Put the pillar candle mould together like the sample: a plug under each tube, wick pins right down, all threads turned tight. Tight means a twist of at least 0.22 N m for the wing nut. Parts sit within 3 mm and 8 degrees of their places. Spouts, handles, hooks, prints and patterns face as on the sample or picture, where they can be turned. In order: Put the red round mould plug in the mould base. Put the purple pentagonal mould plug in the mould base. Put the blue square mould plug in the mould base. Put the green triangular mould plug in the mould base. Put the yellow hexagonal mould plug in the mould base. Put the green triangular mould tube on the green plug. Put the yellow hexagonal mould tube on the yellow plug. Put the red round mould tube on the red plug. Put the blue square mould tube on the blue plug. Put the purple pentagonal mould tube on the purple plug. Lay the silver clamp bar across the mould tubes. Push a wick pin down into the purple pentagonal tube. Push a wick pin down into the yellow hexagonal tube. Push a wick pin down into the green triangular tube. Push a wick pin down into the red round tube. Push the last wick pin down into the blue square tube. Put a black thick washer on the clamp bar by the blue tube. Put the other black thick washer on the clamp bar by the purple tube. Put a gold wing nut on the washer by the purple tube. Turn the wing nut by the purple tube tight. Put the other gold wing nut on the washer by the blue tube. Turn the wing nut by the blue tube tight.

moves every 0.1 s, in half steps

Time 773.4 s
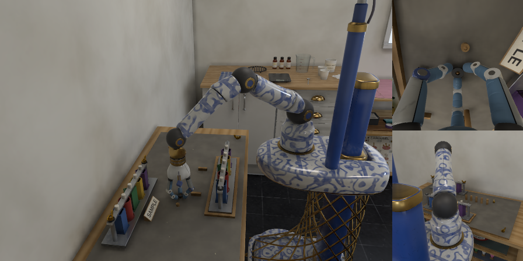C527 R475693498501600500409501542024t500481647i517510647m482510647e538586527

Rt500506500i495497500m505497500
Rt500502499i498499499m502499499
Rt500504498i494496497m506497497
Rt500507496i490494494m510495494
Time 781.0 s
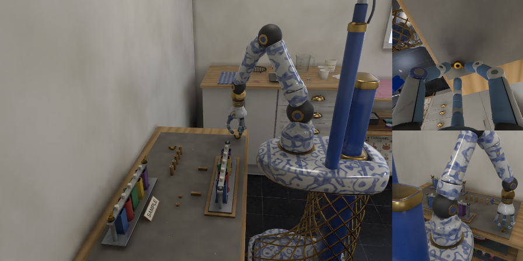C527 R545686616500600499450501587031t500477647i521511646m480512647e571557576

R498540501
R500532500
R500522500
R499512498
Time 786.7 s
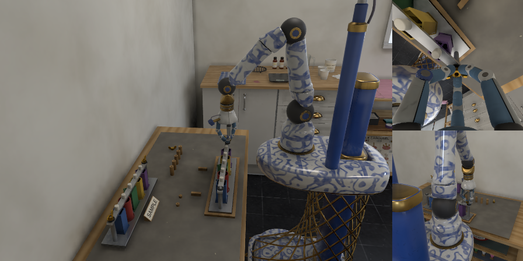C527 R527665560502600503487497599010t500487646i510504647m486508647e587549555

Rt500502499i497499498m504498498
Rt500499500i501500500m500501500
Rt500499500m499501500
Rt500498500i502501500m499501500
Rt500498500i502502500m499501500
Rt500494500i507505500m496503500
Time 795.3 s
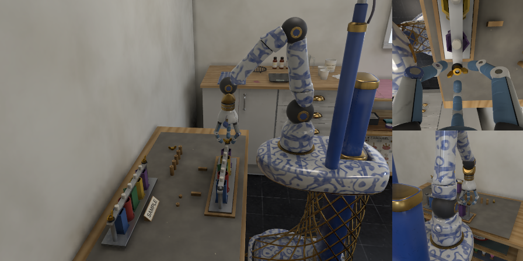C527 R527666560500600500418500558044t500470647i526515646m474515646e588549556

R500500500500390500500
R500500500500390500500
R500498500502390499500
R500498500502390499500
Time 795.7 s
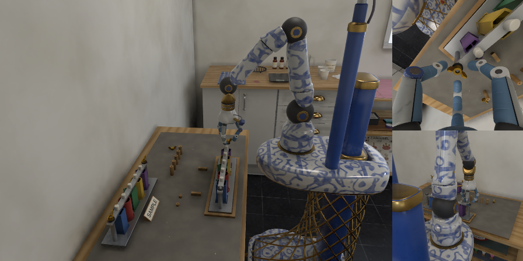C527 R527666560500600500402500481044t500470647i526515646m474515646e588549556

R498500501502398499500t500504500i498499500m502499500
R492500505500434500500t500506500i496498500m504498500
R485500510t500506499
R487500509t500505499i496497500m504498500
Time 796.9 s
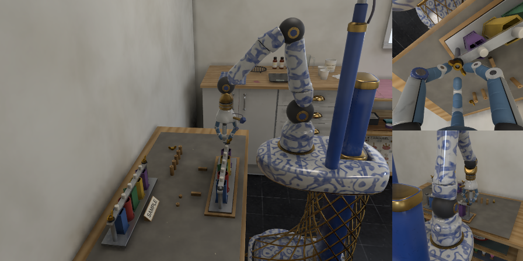C527 R525666562500600500404500471027t500479646i518511646m481511647e586549557

R504498502500540500500
R504500502500540500500
R504500502500540500500
R502500503500538500500
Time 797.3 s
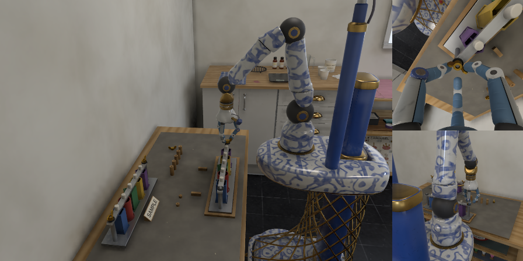C527 R526666563500600500400500497028t500479646i520511647m481511647e587549557

R503500501500538500500i499500500
R503500501500538500500
R503500501498540501500i498500500
R503500501498540501500
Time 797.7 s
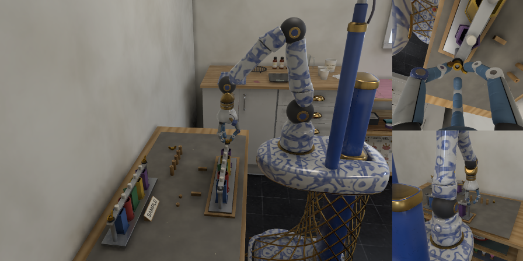C527 R527666563500600500403500525028t500479647i520511647m481511647e587549557

R503500501500540500500i498500500
R503500501500540500500
R504500500500538500500
R504500500500538500500i498500499
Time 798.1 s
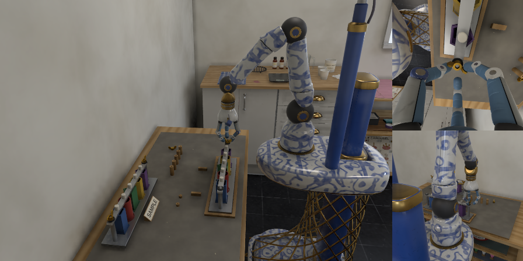C527 R528666563500600500416500555027t500479647i519511647m481511647e588549556

R504500500500540500500
R503500498500540500500i497500499
R502500499500538500500
R502500499500540500500t500499500
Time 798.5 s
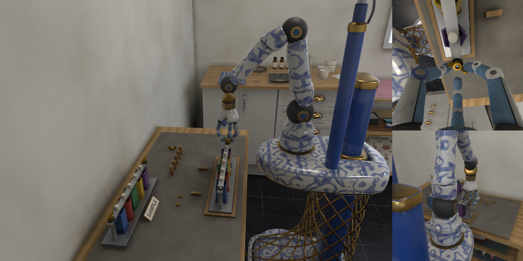C527 R528666563500600500435500576027t500479646i519511647m481511647e589549556

R503500498500540500500
R503500498500540500500
R502498499498536501500i497500499
R502498499500524500500
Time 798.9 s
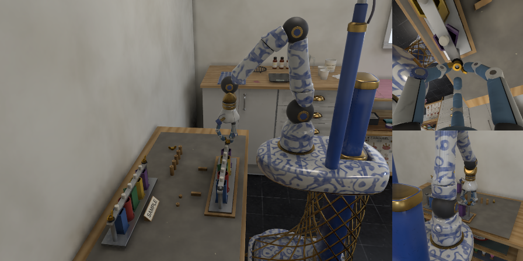C527 R529666562500600499458501591028t500478646i519511647m481511647e589549556

hold
R500500500i496500499
Ri495500499
hold
Rt500501501
hold
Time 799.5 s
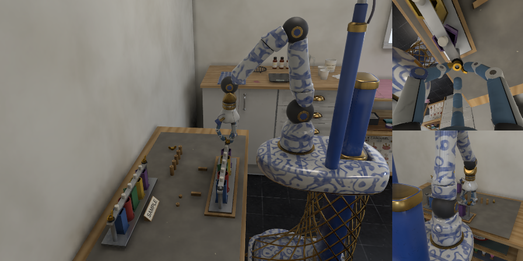C527 R529666562500600500460500592028t500478647i520510647m481511647e589549556

Rt500501500i495501498
R502500499498514501500i494501498
R502500499498530501500
R503500498500538500500
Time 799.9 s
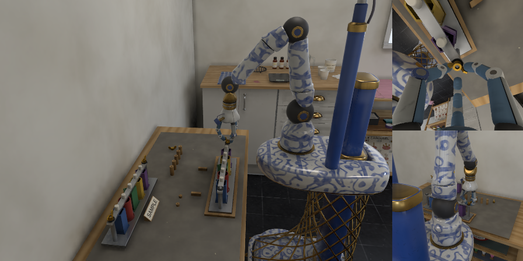C527 R529666562500600499469501595027t500479647i519511647m481511647e590549556

R502500496500540500500t500499500
R502500496500542500500
R503500498500542500500i494500498
R501500497500540500500i493500498
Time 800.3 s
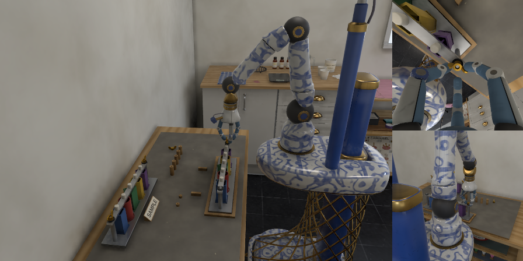C527 R530666562500600500498500600028t500479647i521511647m481511647e590548556

R501500497499540498500
R501500497499542498500i491500498
R498500497500542500500
R498500497500542500500i489501497
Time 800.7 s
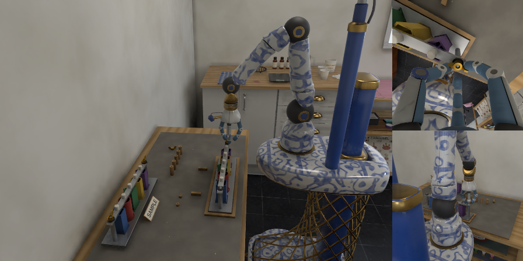C527 R530666561500600500527500596029t500479646i522510647m481511647e591548556

R498500497498540501500t500498500
R496500500498516501500i488501497
R495500503500484500500i487500497
R496500505500466500500i486500496
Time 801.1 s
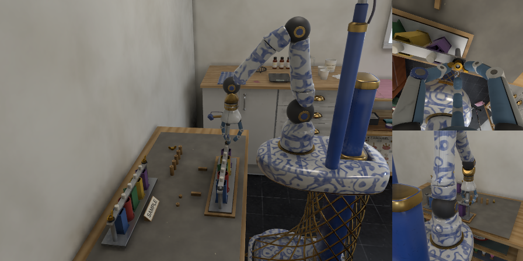C527 R530666560500600499539501592029t500479646i522511647m481511647e591548556

R499500506500462500500
R500500504500462500500t500499501
R502500503502462499500
R501498502502472499500t500501500i494499497
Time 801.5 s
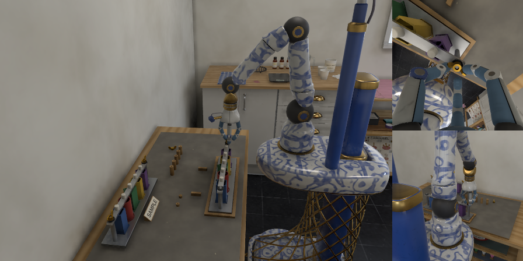C527 R529666561500600500509500600026t500477647i514512646m481511647e590548556

Ri496499498
hold
Ri498499499
Ri499498499
R501482502i500498499
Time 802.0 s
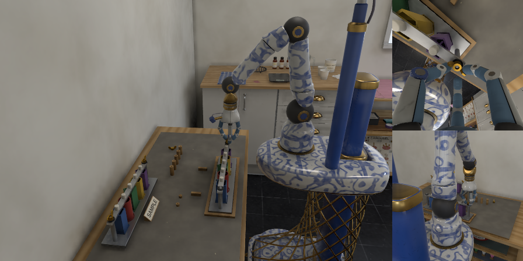C527 R530666562500600500503500600025t500478647i514512646m481511647e590548556

R495460503t500499500i501499500m499500500
R468464516500498500500i503500500m498501500
R435486532500494500500i505501501
R414510540499494498500t500499500i505501501e415518500
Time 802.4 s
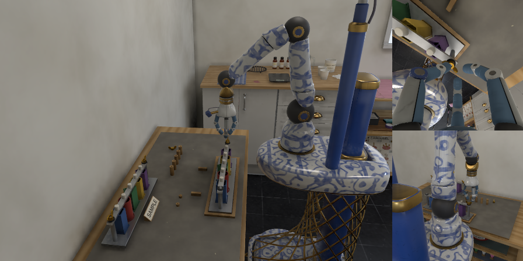C527 R523660565500600500501500600028t500477647i517511646m480512647e588549556

R409522544500492500500
R409526544501492502500
R408528545501492502500
R408528545501492502500
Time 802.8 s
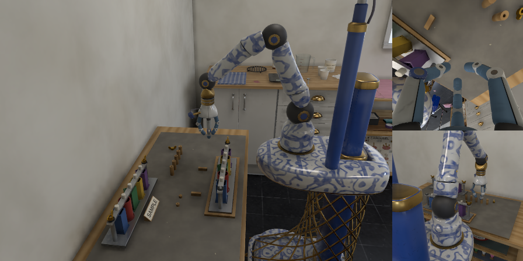C527 R504665574501600499496501600031t500476647i520511646m479512647e568555558

R408530545501492502500
R408530545501494502500
R406530546501494502500
R408528545501492502500
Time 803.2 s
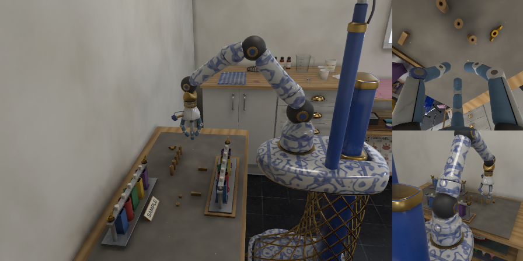C527 R484671583502600499491501600031t500476647i520511646m479512647e550567562

R408528545501492502500
R411528543499492503500
R416530539499494503500
R440532529501496502500
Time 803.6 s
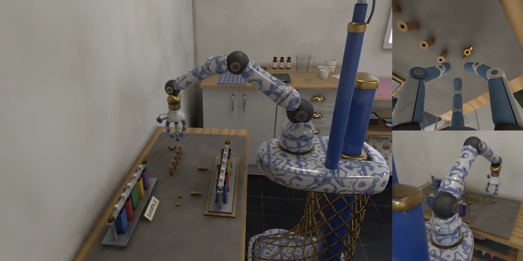C527 R466677592502600499486501599031t500476647i520511646m479512647e536583568

R466534517
R485524507
hold
hold
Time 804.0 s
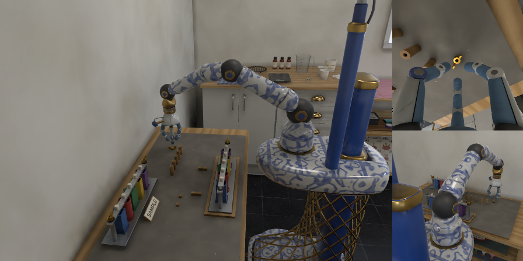C527 R461682595502600499485501599031t500476647i520511646m479512647e532589570

hold
hold
R499514498499498503500
R498530497
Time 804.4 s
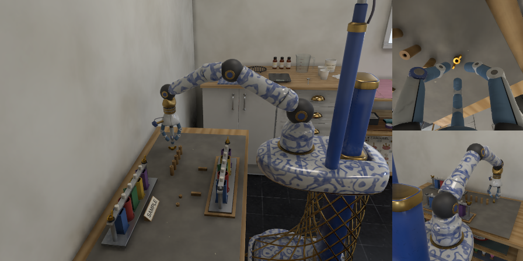C527 R461683594501600499484501599031t500476647i520511646m479512647e532589570

R496540498
R496542498
R499534498
R500524500
